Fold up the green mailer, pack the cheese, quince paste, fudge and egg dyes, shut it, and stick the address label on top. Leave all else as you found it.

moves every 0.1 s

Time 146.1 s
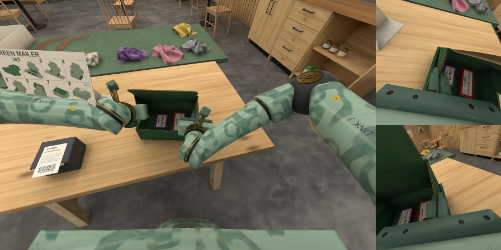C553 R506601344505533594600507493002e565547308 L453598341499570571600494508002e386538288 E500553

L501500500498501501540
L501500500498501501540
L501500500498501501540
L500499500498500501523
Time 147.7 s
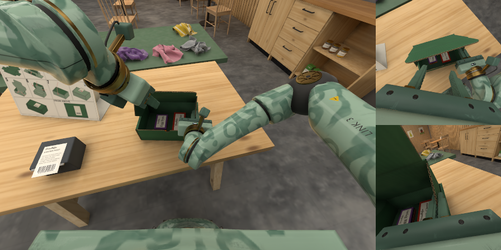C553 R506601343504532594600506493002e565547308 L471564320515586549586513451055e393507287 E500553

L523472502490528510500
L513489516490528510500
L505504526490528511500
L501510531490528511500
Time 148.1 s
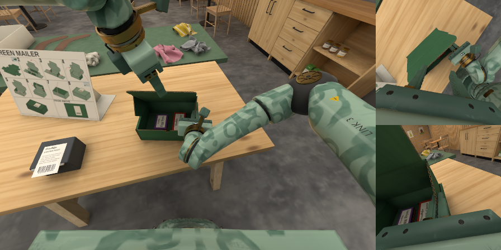C553 R506601343505533594600506493002e565547308 L480555323516595527555514418055e401507293 E500553

L500512532491527511500
L499513533491528511500
L499516532491526511500
L499525524494520508500
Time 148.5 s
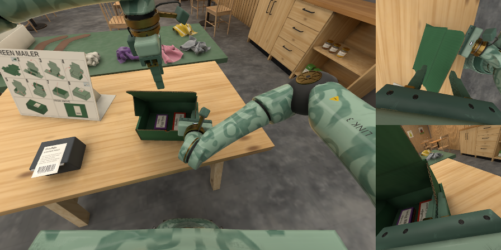C553 R506601343505533594600506493002e565547308 L480561339505600504509503400055e414514301 E500553

L499531514497513505500
L499527500499506503500
L500522489
L499524488
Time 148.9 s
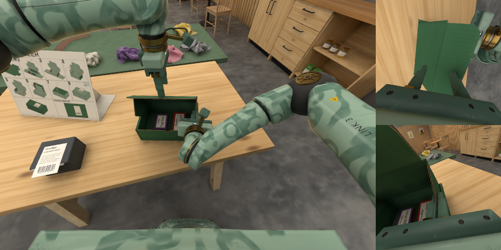C553 R506601343504532595600506493002e565548308 L479571341501600499496499400055e416521304 E500553

L499527493
L499527500
L499525505
L500521509
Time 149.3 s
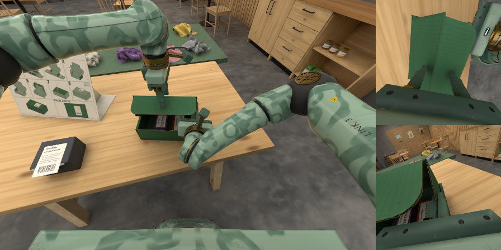C553 R506601344505531595600505493002e565548309 L479582339501600498496498400057e415526305 E500553

L499524514504499501500
L499527516512499501500
L498528516519499500500
R500501501499500501500 L501497499498500499500
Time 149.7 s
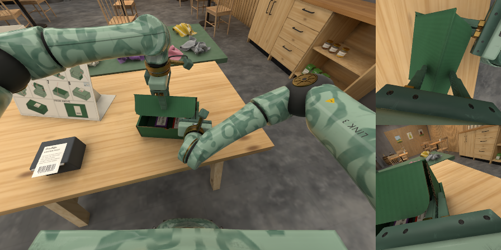C553 R507602344506532595600504492002e564548308 L479588344500600509495509401056e415531305 E500553

R502502503503500499500 L501481490489500500503
L502492497498500500500
hold
hold
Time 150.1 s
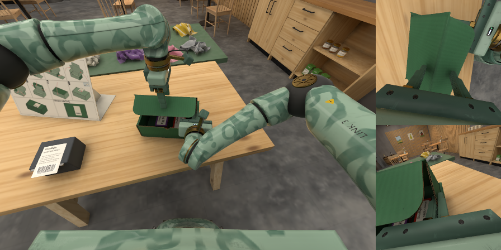C553 R507602345507530595600503492002e564549308 L480584341500600499495499400059e417528305 E500553

L500500500501500500496
L500502499
R499499500 L499504497
L499504497
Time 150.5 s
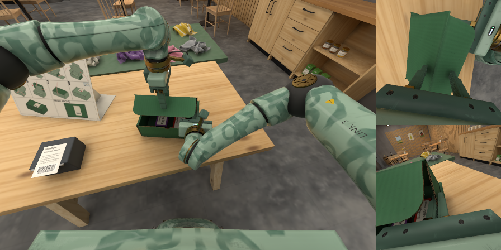C553 R507602345507530595600503492002e564549308 L479585341500600500495500400055e416528305 E500553

L499505497501501500500
L499507497
L499508499
R500500500500500500500 L500500500500500500500
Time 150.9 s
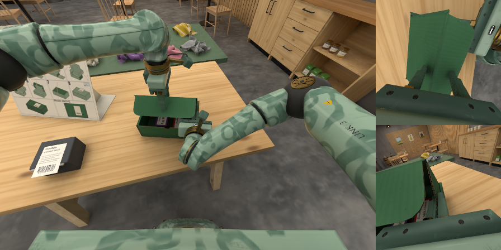C553 R507603345507529596600503492002e564550308 L479585341501600502494502400056e415529305 E500553

hold
hold
hold
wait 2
R500500499500500500510
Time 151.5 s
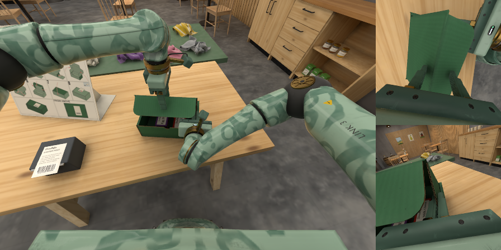C553 R507603345507529596600502492002e564550308 L479585341500600502494502400055e415528305 E500553

R500500498502500500500
R499501497504500500500e505519496
R500502497507500500500e507528493
R500502496510500499500e505529491
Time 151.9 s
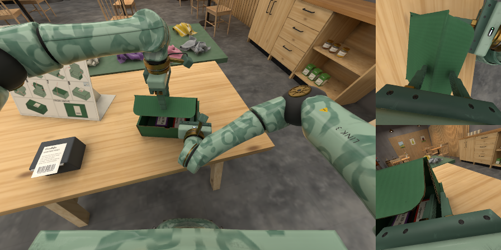C553 R507603344507523597600503492012e566557306 L479585341500600502494502400055e415528305 E500553

R500501497e502518494
R500500498502500500500e501506498
Re500501500
hold
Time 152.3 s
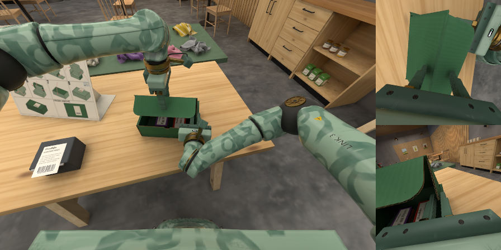C553 R507603343507517598600503492012e566561305 L479585341500600502494502400055e415528305 E500553

R500500500500500500488
hold
hold
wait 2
L499502500
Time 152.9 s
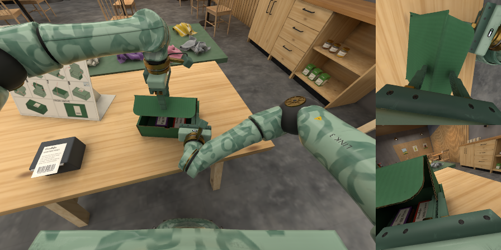C553 R507603343507517598600502492002e566561305 L479585341500600502494502400055e415528305 E500553

L499505500499500500500
L498507500
L498508500499501501500
L498509500
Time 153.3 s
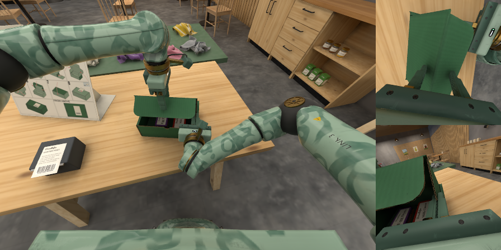C553 R507604343507516598600502492002e566562304 L479586341501600502494502400056e415529305 E500553

L498510501498501500500
L498511502
L499510502
L499510502501500500500
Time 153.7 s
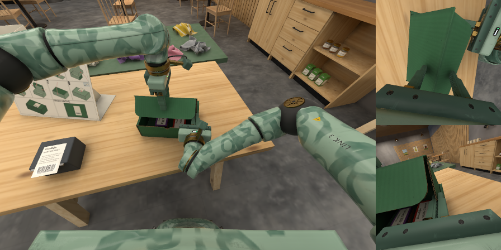C553 R507604343507516598600502492002e566562304 L479588343501600501493501400056e416531305 E500553

L499509503508500500500
L499509504513500500500
L499509504512500499500
L500508504508500499500
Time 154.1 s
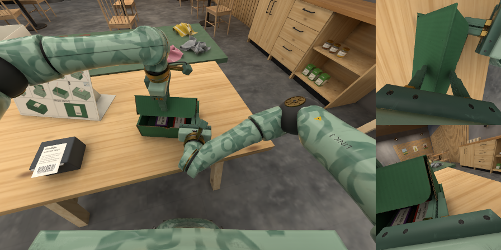C553 R507603343507517598600502492002e566561305 L479590344501599515493515401055e412532304 E500553

L500508504506500500500
R500500500 L500499499499500500500
hold
hold
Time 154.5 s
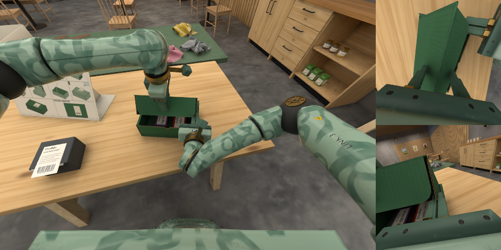C553 R507603343507517598600502492002e566561305 L479590344501598519493519402056e412533304 E500553

hold
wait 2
L500500500
L500501502499500500500
L500502504498500500500
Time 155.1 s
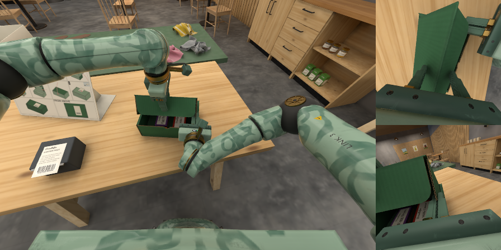C553 R507603344507517598600502492002e566561305 L479590345502598518493518402056e412533304 E500553

L500504505500500500500
L500506504504500500500
L500505503506500500500
L500503502
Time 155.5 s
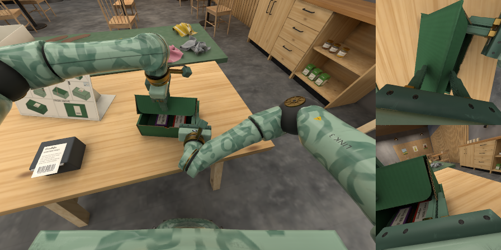C553 R507603344508517598600502492002e566561305 L479592346502598522493522403055e412534304 E500553

L500502501502500500500
hold
hold
R500500500500500500500 L500500500500500500500
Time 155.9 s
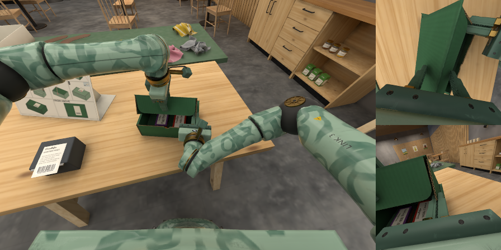C553 R507603343508517598600502492002e566561305 L479592346502597523493523403055e412534304 E500553

hold
hold
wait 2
L500499500500500500500
L499497499497500500500
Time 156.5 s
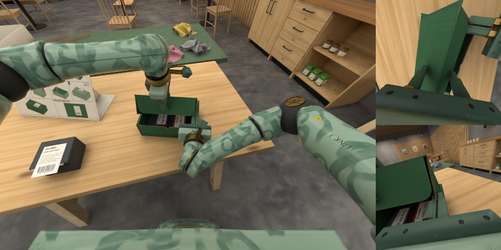C553 R507603343508517598600502492002e566561305 L479592346502598522493522403056e412534304 E500553

R500499499500499501500e503503499 L499496498495500500500
Re504504498 L500499500499500500500
L500503502504499500500
R499500499500500501500 L500504502505499500500
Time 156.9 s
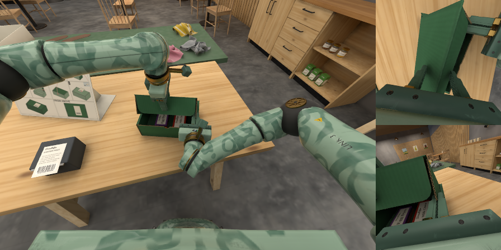C553 R507603344507517598600502492002e567562304 L479592346502598522493522403055e412534304 E500553

L500504501503500500500
hold
R500499499
hold
L500500500500500500500
hold
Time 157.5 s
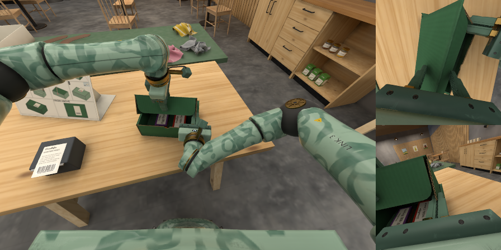C553 R507603343507517598600502492002e567563304 L479592346502597523493523403055e412534304 E500553

hold
hold
L500499499500500500500
hold
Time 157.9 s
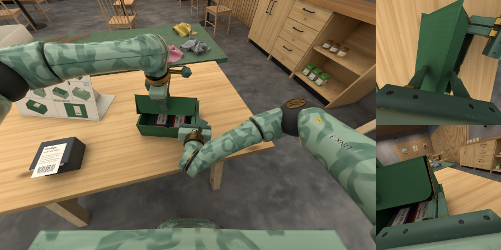C553 R507603343507517598600502492002e567562304 L479592346502597522493522403056e412534304 E500553

L500500500
hold
R500500499500500501512 L500500500500500500503
hold
hold
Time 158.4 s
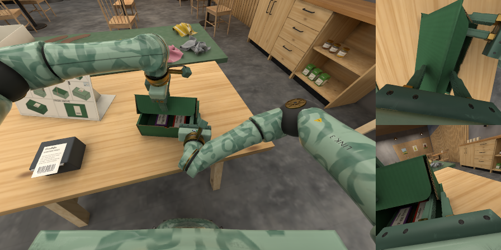C553 R507604343507517598600502492014e567563304 L479592346502598522493522403059e412534304 E500553

hold
R500499497
R498498481e508523489
R500497465500501500500e514548475
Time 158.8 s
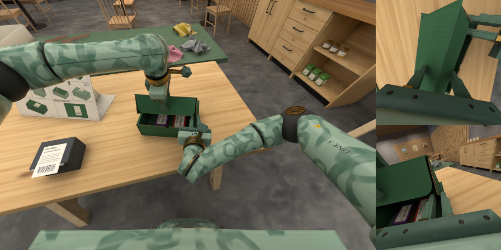C553 R507603338507518598600503492014e568567302 L479592346502598522493522403059e412534304 E500553

R518496467501511500500e518566458
R540495477500522500500e518570444 L500501500501500500500
R554494487497524499500e519553445 L500505499504500500500
R560494496492520498500e523533454 L499510497506500500500
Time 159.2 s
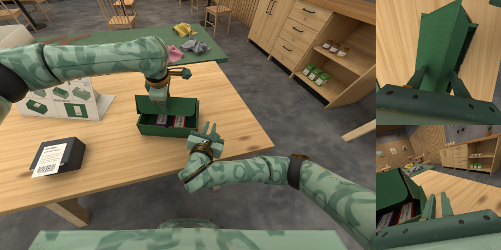C553 R525601329535523591593501464014e577593281 L479593346502597526493526404059e411535304 E500553

R556494508483507499500e536507476 L499511496508500500500
R550493518476495500500e551480497 L499511496509500500500
R544491522474488501500 L500512496510500499500
R542490519473486501500 L499514495512500499500
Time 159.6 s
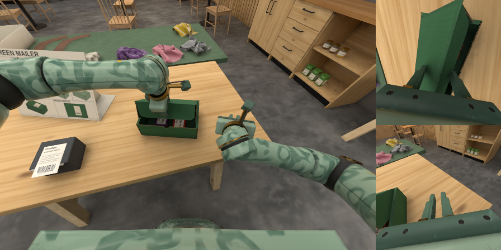C553 R546598337527554580596489474014e597587277 L479597344503592540493540409059e408538302 E500553

R540492508473487501500 L499518494515500499500
R535494496473487502500 L499519494514500499497
R531496479472487502500 L499514493497500500500
R527498463472487502500 L499508493477500502500
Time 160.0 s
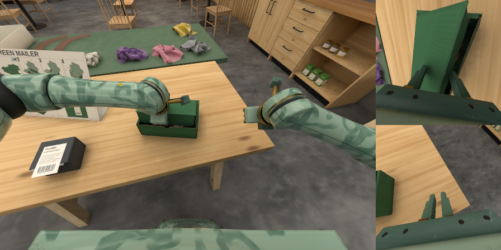C553 R561595332511582556599486500014e618568273 L478603341503589545493545411057e406543301 E500553

R525500454472486502500 L500506493471500502500
R523500450472487502500 L500507493471500501500
R522500452474488502500 L500509494475500501500
R520500457476489501500 L500510496480500501500
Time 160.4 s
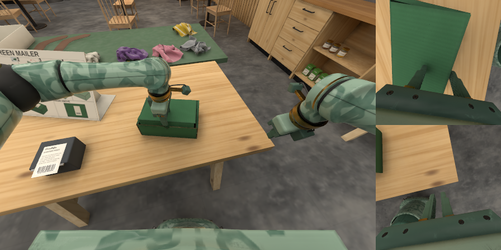C553 R571595311500598521597494524014e630554261 L478606339501600507492507401056e412541304 E500553

R512500473485493501500 L500510497486500501503
R504501491494498500500 L500509497491500501500
L500508498495500500500
L500507499
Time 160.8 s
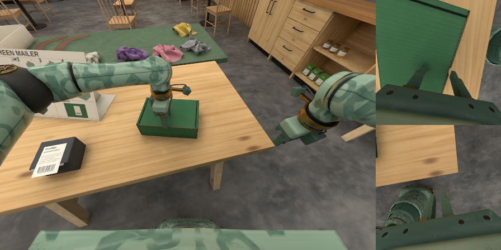C553 R573595307499599512596497529014e632551258 L478610338500600495492495400059e416543305 E500553

L500505500
hold
hold
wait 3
R501500501
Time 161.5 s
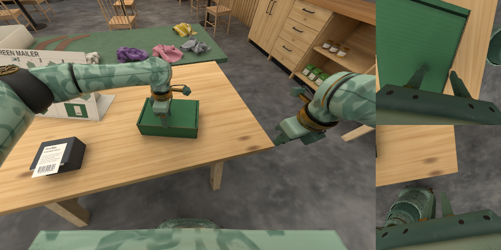C553 R573595307500599512596497528014e632551258 L478610339500600496492496400059e416543305 E500553

hold
hold
R500500500
hold
L498500498500499500500
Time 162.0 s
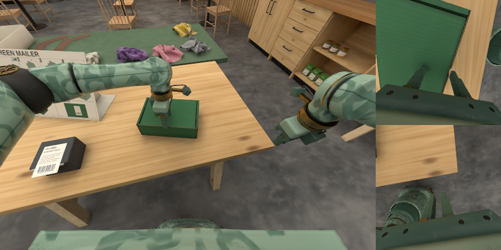C553 R573595307500599512596497528014e632551258 L478610339500600496492496400059e416543305 E500553

L491486492500494500500
L482473484501487500500
L472476479502480499500
L464488477502475499500
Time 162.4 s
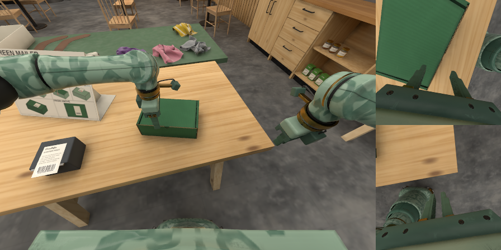C553 R573595307500599512596497528014e632551258 L469602331501600499516498401059e406537301 E500553

L461494478502472499500
L460494478502471499500
L461494477503472499500
L461494477503472499500
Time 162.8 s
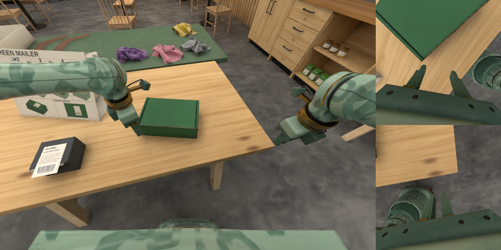C553 R573595307500599512596497528014e632551258 L451600321503600504556502417059e387533289 E500553

L461494477502472499500
L460494477502471499500
L460494477503471499500
L460495477503472499500
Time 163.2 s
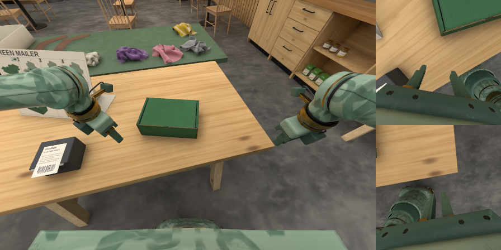C553 R573595307500599512596497528014e632551258 L434597312502600510586503449059e373532272 E500553

L464495480502475500500
L471496483501479500500
L483497490501488500500
hold
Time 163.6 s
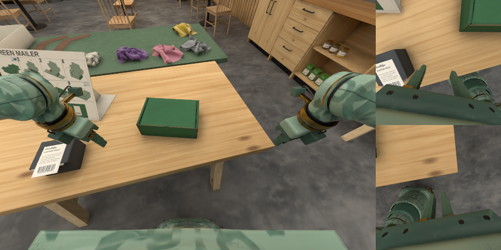C553 R574595307500599512596497528014e632551258 L424596306500599512596504471059e366533257 E500553

hold
hold
L500500499 B500500501
B498500508
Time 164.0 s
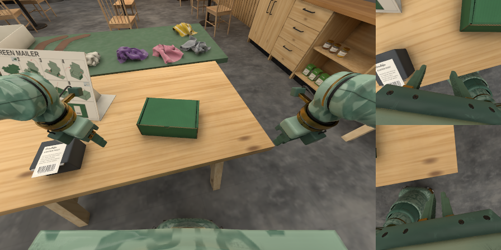C553 R573595307500599512596497528014e632551258 L424596306500599512596504471059e366533257 E500553

B495500521
B492500535
B489500548
B487500559
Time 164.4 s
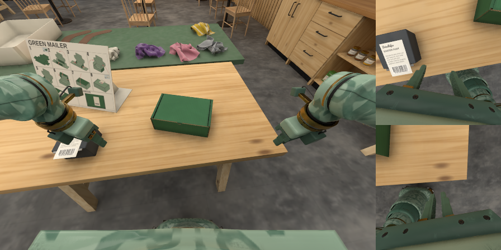C553 R573595307500599512596497528014e633551255 L424596306500599512596504471059e367533261 E500553

B485499566
B484499569
B484500570
B484500567
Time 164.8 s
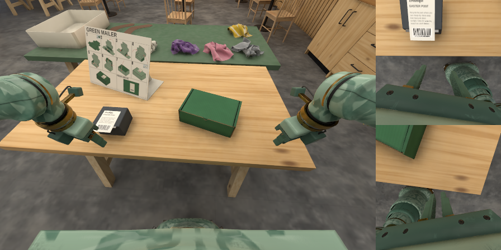C553 R573595307500599512596497528014e633551255 L424596306500599512596504471059e367533261 E500553

B486499561
L501499499500499500500 B488499552
L501499500 B491500540
B494501526
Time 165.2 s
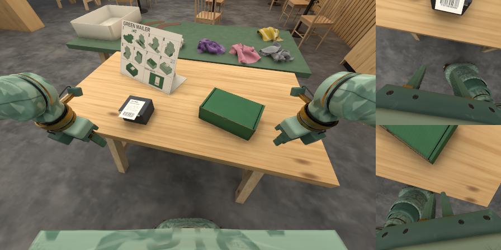C553 R574595307500599512596497528014e632551257 L424596306500599512596504472059e366533259 E500553

hold
hold
hold
hold
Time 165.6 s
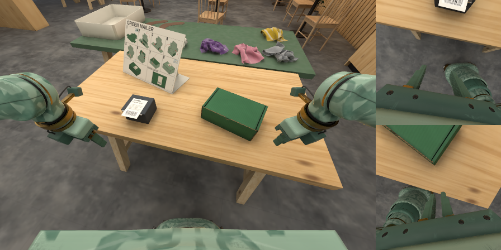C553 R573595307500599512596497528014e632551258 L424596306500599512596504472059e365533257 E500553

hold
hold
hold
R495499524498496502500 L487488510507510503471
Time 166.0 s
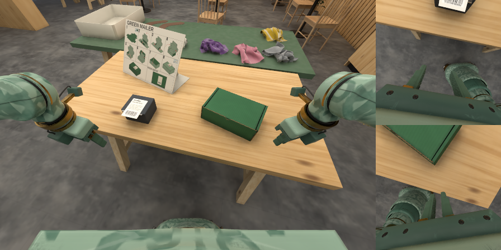C553 R573595307500599512596497528014e632551258 L424596306500599512596504472059e365533257 E500553

R490498549497491504500 L475476520514520507500
R487497557496490504500 L476478523516523508500
R487497556496490504500 L483484523517523508500
R488496556497489504500 L490488522517523508500
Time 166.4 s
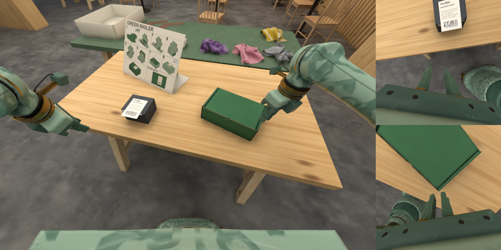C553 R569595330492600504591505542014e621557275 L415587315497594535580523445030e363534247 E500553

R488496557498489504500e462507540 L494491521517523508500
R488497557498490504500e457504539 L497495520516523507500
R488497556497490504500e452498539 L500497520517523507500
R489496552498491503500 L502498520517523507500
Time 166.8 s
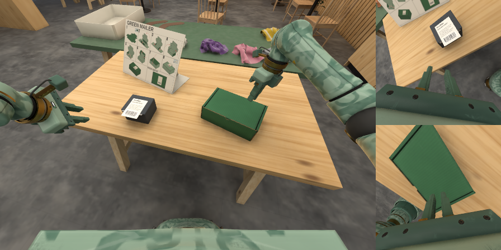C553 R563593357485599495581515556014e602558293 L413585326505580560550550429030e362536240 E500553

R490497544499492502500 L503499519517523508500
R494498525500495501500 L505499519517523508500
L507499517517524507500
R501499501 L510498516517524507500
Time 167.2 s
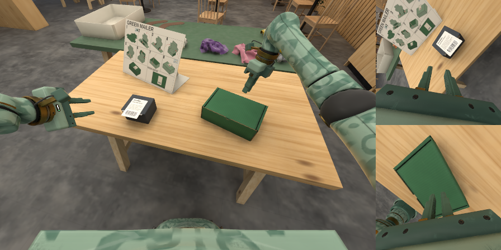C553 R561593366484598493577517561014e588554302 L416584335521564573517572432030e361537237 E500553

L513499516517523507500
L517500516516523507500
L521500515516524507500
L528499514517524506500
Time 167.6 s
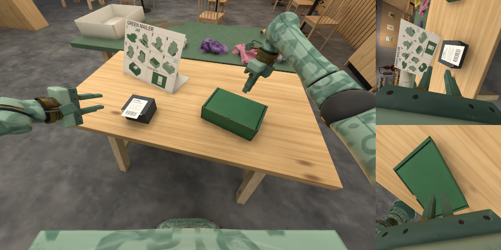C553 R561593367484598493577517561014e588554302 L424584342542549576486587452030e362538240 E500553

L531499512516522506500
L520500506509513504500
L507500501
hold
